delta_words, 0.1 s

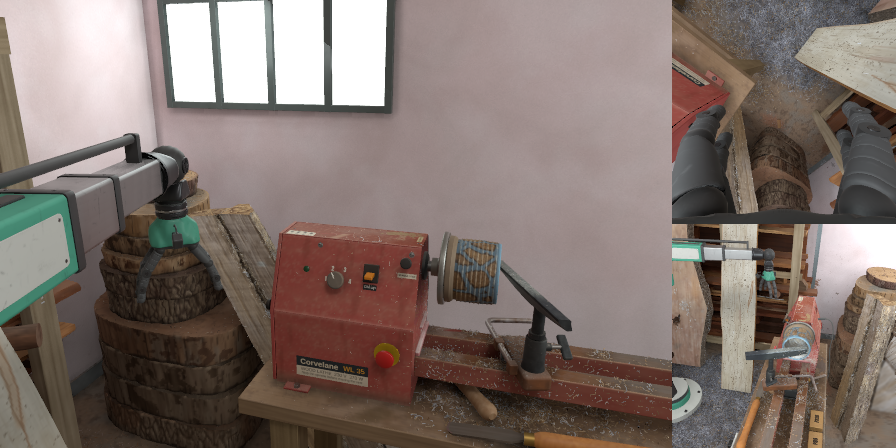R -315 430 945, 0 100 0, -92 0 -40, 126, tips 18 -74 147, 18 74 147, -18 74 147, -18 -74 147. Camera 1403, 0 30 95, 100 0 0

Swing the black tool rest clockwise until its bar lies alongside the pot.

R right 46 near 29 tipaway 0
